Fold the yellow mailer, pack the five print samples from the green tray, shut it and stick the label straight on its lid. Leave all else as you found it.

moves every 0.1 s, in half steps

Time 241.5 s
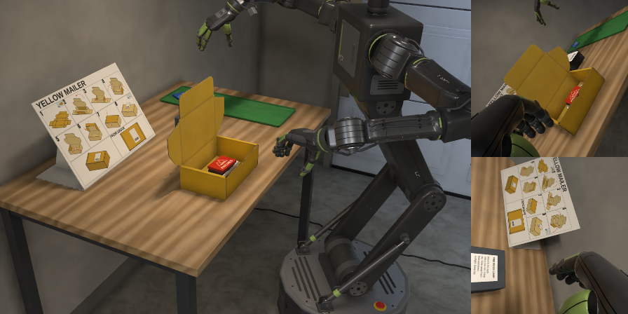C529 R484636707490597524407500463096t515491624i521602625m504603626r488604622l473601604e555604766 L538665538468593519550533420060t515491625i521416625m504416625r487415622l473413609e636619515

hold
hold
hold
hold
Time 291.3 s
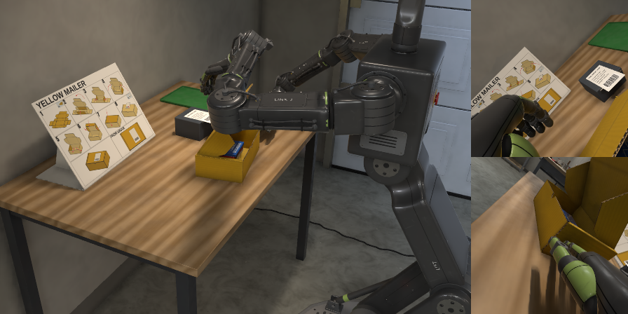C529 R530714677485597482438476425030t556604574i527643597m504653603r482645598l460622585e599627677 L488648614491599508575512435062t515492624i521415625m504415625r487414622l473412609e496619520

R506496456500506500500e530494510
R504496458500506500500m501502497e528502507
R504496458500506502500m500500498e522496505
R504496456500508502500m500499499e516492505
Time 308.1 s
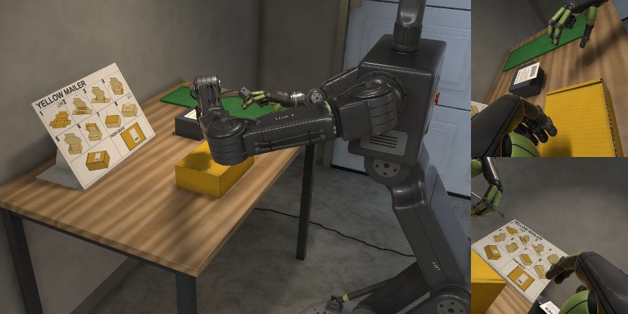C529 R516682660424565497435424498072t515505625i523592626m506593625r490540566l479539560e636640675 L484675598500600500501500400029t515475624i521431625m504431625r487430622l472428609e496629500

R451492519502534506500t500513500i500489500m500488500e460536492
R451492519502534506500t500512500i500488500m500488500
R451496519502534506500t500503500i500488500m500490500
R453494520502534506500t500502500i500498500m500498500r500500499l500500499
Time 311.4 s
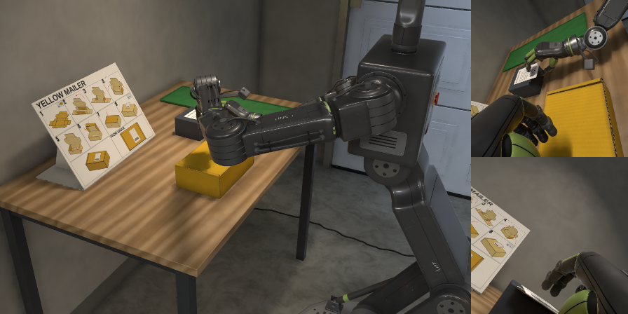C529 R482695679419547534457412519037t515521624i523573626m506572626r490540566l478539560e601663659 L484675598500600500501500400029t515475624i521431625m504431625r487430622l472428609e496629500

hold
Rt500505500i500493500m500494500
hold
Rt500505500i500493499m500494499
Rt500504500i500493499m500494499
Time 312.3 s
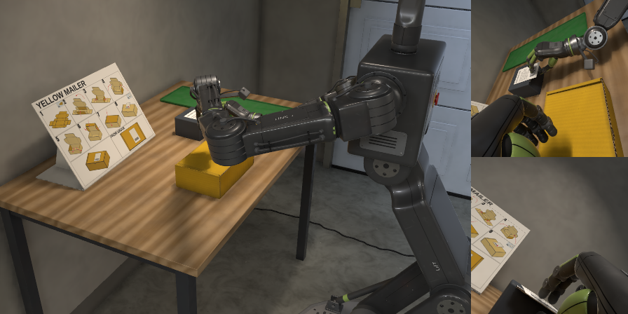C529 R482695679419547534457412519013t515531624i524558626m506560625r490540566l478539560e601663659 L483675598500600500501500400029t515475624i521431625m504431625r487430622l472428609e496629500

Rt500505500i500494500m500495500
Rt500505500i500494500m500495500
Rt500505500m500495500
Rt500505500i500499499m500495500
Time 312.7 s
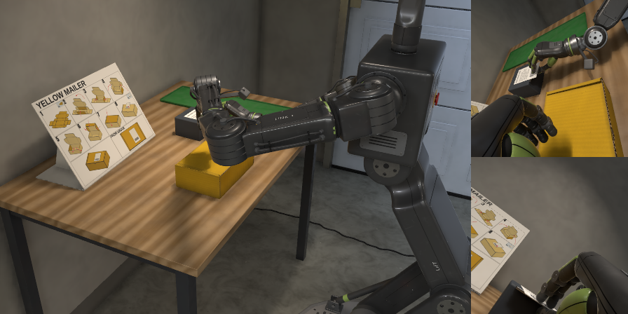C529 R482695679419547534457412519003t515536625i524554626m506554626r490540566l478539560e601663659 L484675598500600500501500400029t515475624i521431625m504431625r487430622l472428609e496629500

Rt500505500m500498500
Rt500506499m500500499
Rt500505498i499497499m500496498
Rt501510496i498493498m499492496r500500498l500500498
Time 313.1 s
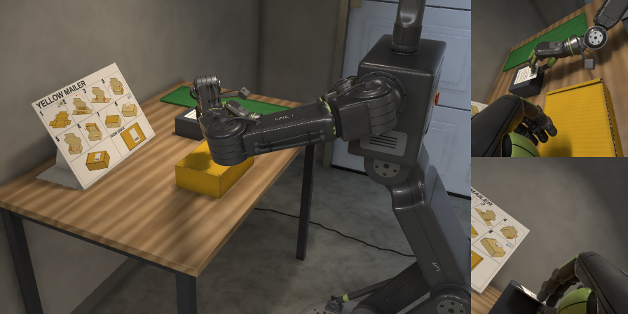C529 R482695679419547534457412519001t515538625i524554625m507555626r490540566l478539560e601663659 L484675598500600500501500400029t515475624i521431625m504431625r487430622l472428609e496629500

Rt501515494i498490497m499489495r500500497l501500497
Rt501517494i498490497m499489495
Rt502515494r500500497l501501497
Ri498491496r500500497
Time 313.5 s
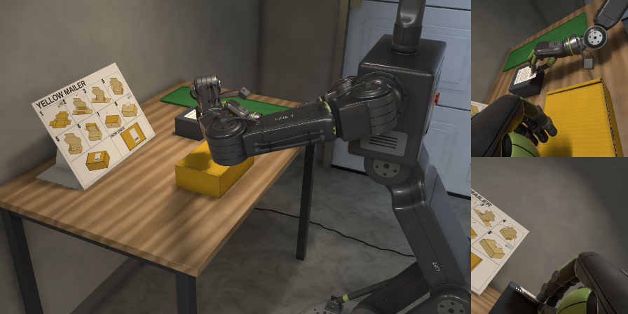C529 R482694679418547534457412519000t515540624i524552626m507553626r490540563l479539556e601663659 L484675598500600500501500400029t515475624i521431625m504431625r487430622l472428609e496629500

Rl501501498
Rr500500497l500500498
Rl500500498
hold
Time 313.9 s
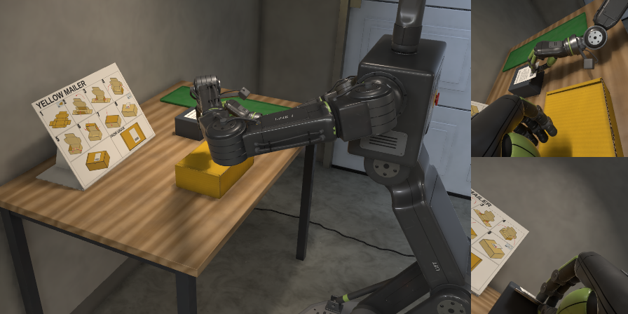C529 R482694679418547534457411519000t515540624i524552625m507553626r490540559l479540553e601663659 L484675598500600500501500400029t515475624i521431625m504431625r487430622l472428609e496629500

Rr500501498l500501498
hold
hold
Rr500501499l500501499
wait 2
R515500491r500501499e508494506
R527498485
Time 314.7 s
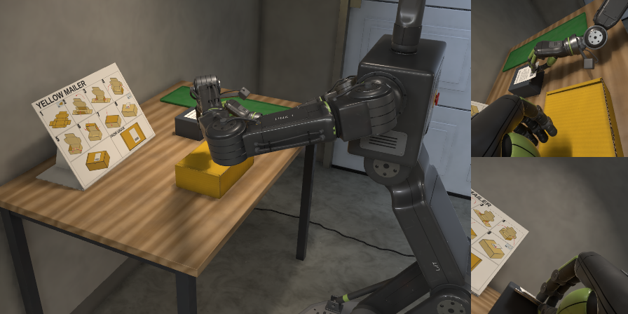C529 R482694679418547534457411519000t515540624i524552625m507553626r490542557l478542551e601663660 L483675598500600500501500400029t515475624i521431625m504431625r487430622l472428609e496629500

R537496478
R539492478502498498500
R537484478
R537474480502500502500
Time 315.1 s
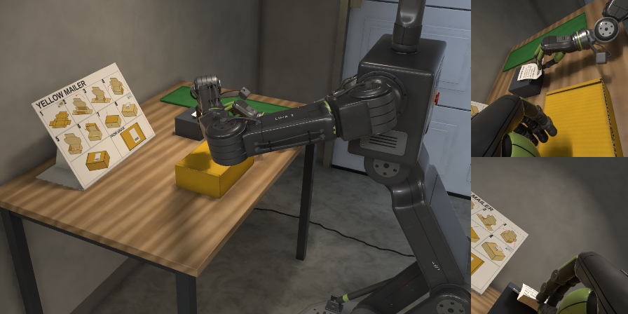C529 R490693675419547534456412518000t515541623i524552625m506551625r490542556l478542551e609662662 L484675598500600500501500400029t515475624i521431625m504431625r487430622l472428609e496629500

R535466480502500504500
R535462480502500506500
R535450480502500508500
R535438480503500510500
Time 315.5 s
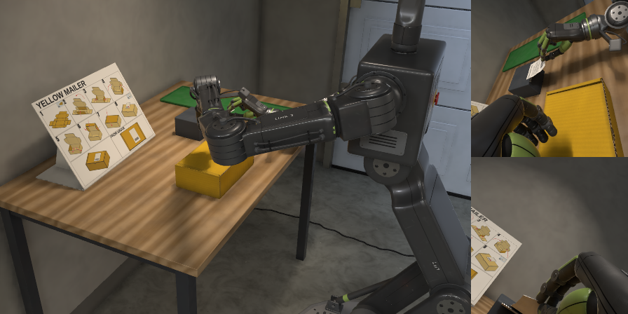C529 R497686671417544535459410517000t515541623i524552625m506551625r490542556l478542551e617660665 L483675598500600500501500400029t515475624i521431625m504431625r487430622l472428609e496629500

R533430482505500510500e527476519
R531430484505500510500
R525438485503500510500
R521452487504500508500
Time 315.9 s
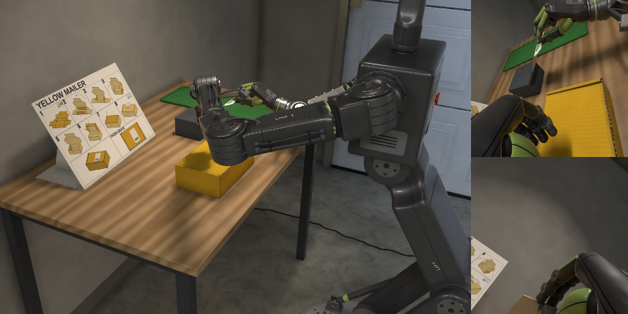C529 R504670667414536536467407513000t515541623i524552625m506551625r490542556l478542551e624655669 L484675598500600500501500400029t515475624i521431625m504431625r487430622l472428609e496629500

R512472493
R504490496
R500496498500498502500
hold
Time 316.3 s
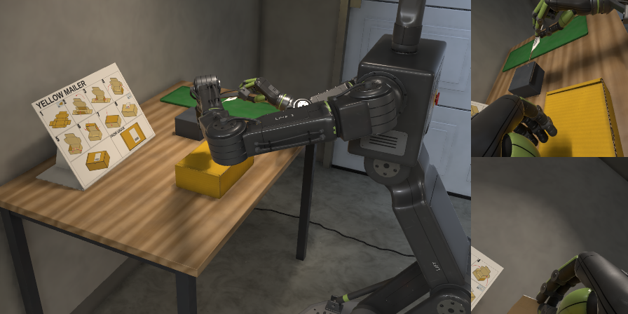C529 R505666666413533536469406512000t515541623i524552625m506551625r490542556l478542551e625654669 L484675598500600500501500400029t515475624i521431625m504431625r487430622l472428609e496629500

hold
R498502470500500502500 L485498511496508500500t500496500i500505500m500505500r500506500l500505500
R493506440498502506500 L469500524492514500500
R488510417498502508500 L460498534492516502500i500505500m500505500r500506499l500505500
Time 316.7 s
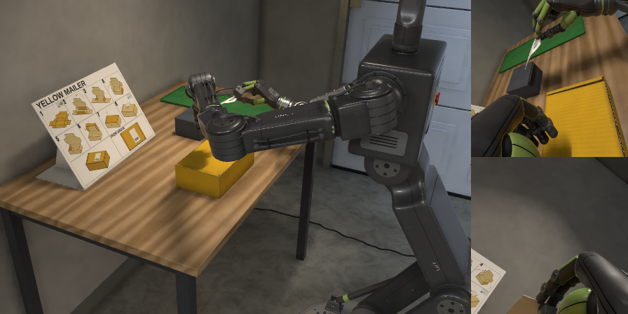C529 R504667660412532536471405513000t515541623i524552625m506551625r490542556l478542551e623658667 L480675601500600497496497400023t515472624i521435625m504435625r487434622l472431609e496629506

R487512407498500508500e462548462 L460498534492516502500t500497500i500505500m500505500r500506499l500505500
R487512401497500510500e458548456 L466498530492516502500t499497500i500505500m500505500r500506500l500505500
R487512399497502510500e459550448 L473496525492514502500i500505500m500505500l500505500
R487512401498500508500 L485496513t500497500i500505500m500505500r500505500l500505500
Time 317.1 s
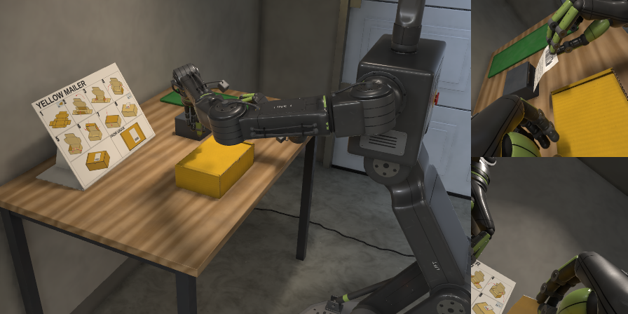C529 R501670640411527536478404516000t515541623i524552625m506551625r490542556l478542551e614669657 L472675607499599490484490402014t515469624i521440625m504441625r487441622l472437609e497626521

R487512405498500508500 Lt500497500i500505500m500505500r500506500l500505500
R489512413498500506500 Lt500496500i500505500m500505500r500506500l500505500
R488514425498500504500 Lt500496500i500506500m500505500r500505500l500505500
R487514433e468522456 Lt500496501m500504500l500505500
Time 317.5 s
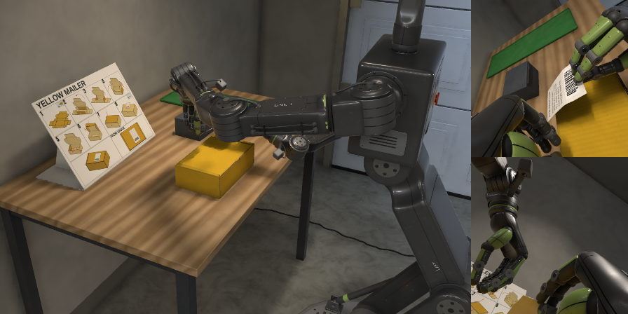C529 R498674621410523536482403517000t515541623i524552625m506551625r490542556l478542551e607677644 L471675608499599490484490402004t515465624i521446626m504447626r487448622l472444609e497626522

R489514437e468518458 Lt500496501m500503500
R493516444 Lt500495500
R497520452500500498500 Li500501499
R506522468498500496500t501513495i497491496m499493496r499501499 L502496498t500493498i499504499m500502499
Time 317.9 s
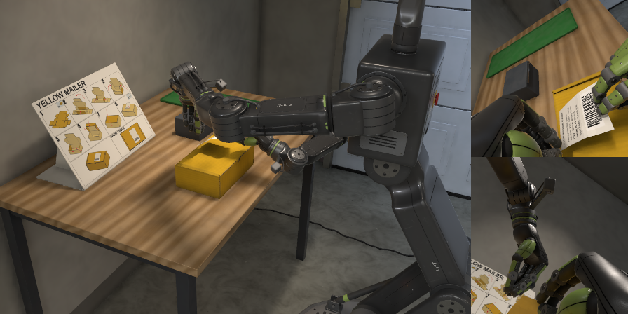C529 R495678609410524536482403517000t515541623i524552625m506551625r490542556l478542551e602681635 L471675608499599490484490402000t515461625i521449626m504450626r487449622l472447609e497626522

R513524485498500496500 Lt501488495i499507497m500503498
R514524495498500496500 Lt502483493i499510496m500504497
R510518497496500496500 Lt501492497i500505498m500502499
R506510496 Lt501498499i500502499m500500501
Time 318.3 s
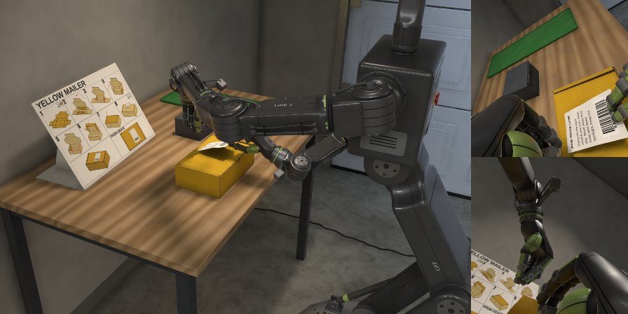C529 R498683606411527536478404519000t515541623i523551625m506551625r489543556l478542551e604683633 L471675608499599490484490402000t514457623i522450625m504451624r487449622l472447609e497626522

R504502498500500498500 Lt501499499
hold
Lm500500499
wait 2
L502498500
R502498500
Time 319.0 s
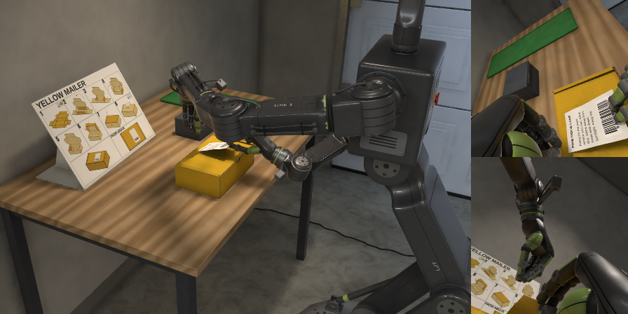C529 R498684606411528536477405519000t515541623i523551625m506551625r489543556l478542551e604683633 L471675608499599490484490402000t515459623i522449625m504450624r487449622l472447609e497626522

hold
L502498500
hold
Lt501497500
R504500500502500498500
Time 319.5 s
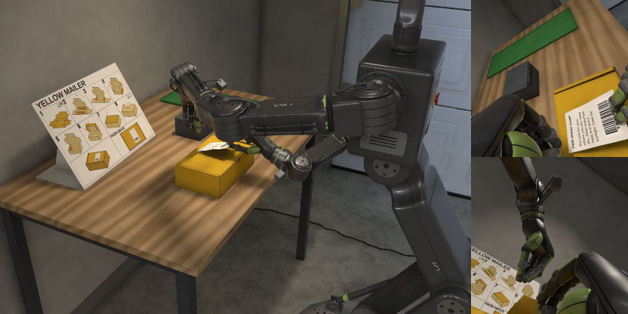C529 R498684606411528536477404519000t515541623i523551625m506551625r489543556l478542551e604683633 L471675608499599490484490402000t515459624i522449625m504450624r487449622l472447609e497626523

R504502502508500492500
R506504502513500489500 Li499503499
R506504502513500489500 Lt501497499
R504504502510500493500
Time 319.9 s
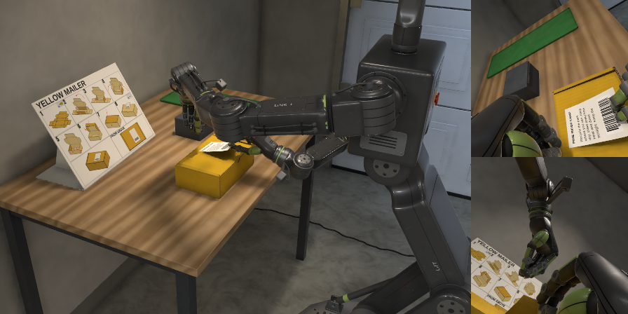C529 R499686607413532539470405511000t515541623i523551625m506551625r489543556l478542551e606682635 L471675608499599490484490402000t515459624i521449625m504450625r487449622l472447609e497626523

Re496494508
hold
hold
Li500503499
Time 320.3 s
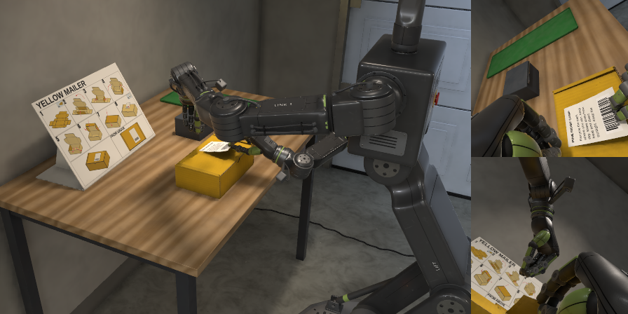C529 R499686607414532539469405510000t515541623i523551625m506551625r489543556l478542551e605682636 L471675608499599490484490402000t515459624i521449625m504450625r487449622l472447609e497626523

hold
hold
R502498500500496500500
R502498500500494500500
R502498500500494500500
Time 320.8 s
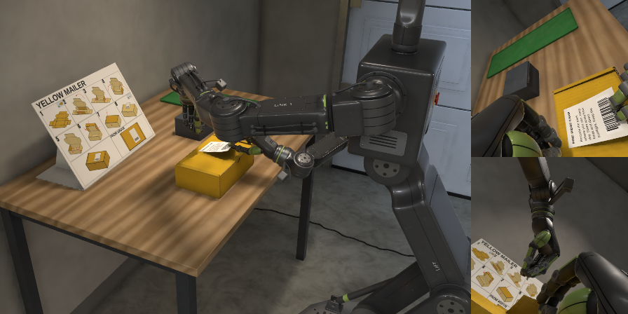C529 R499686607413532536469405509000t515541623i523551625m506551625r489543556l478542551e606681637 L471675608499599490484490402000t515459624i521449625m504450625r487449622l472447609e497626523

R502498498500492500500
hold
hold
R502498500t500512496 L511514511
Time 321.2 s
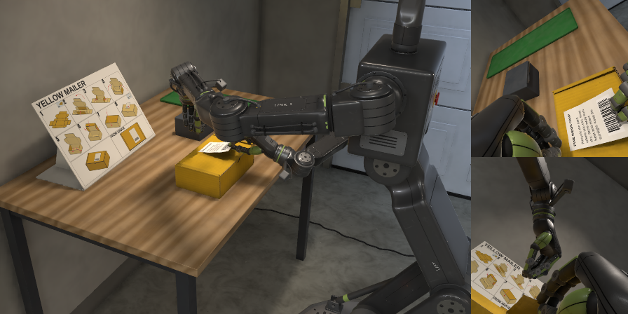C529 R499686607412532534469405508000t515541623i523551625m506551625r489543556l478542551e606681639 L471675608499599490484490402000t515459624i521449625m504450625r487449622l472447609e497626523

L521532523
R500498502 L530548534
L534556538
R502498500500498500500 L526550531
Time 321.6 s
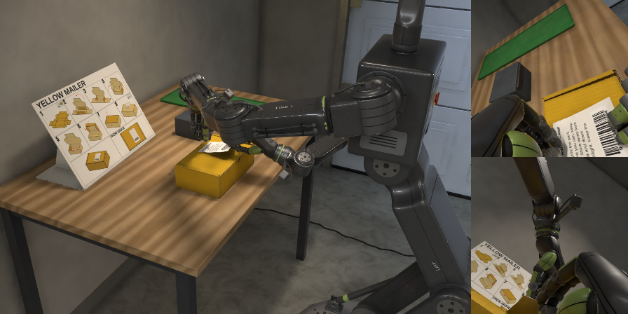C529 R499686607412532534469405508000t515540624i523551625m506551625r489543556l478542551e606681639 L477687616499599489484489402000t515459624i521449625m504450625r487449622l472447609e500631528

R502498500 L517538519
L510528509
R500498498 L504522502i500502499
L502512498
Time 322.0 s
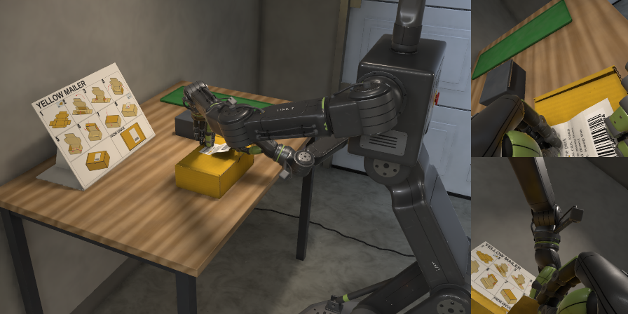C529 R499686608411532533469405508000t515540624i523551625m506551624r489543556l478542551e606680639 L479693618499599490484490402000t515459624i521449625m504450625r487449622l472447609e502635532

hold
Rt501513495m500495497
hold
hold
L502504496
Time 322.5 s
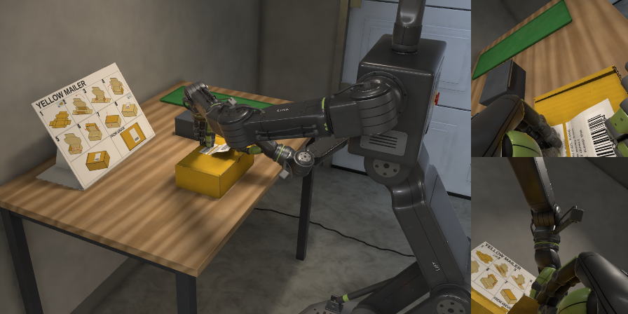C529 R499686608411532533469405508000t515540624i523551625m507551624r489543556l478542551e606680639 L479693618498599490484490402000t515459624i522449625m504450625r487449622l472447609e502635532

L502506496t500498499
L500508496
L500510496
Lt501497499
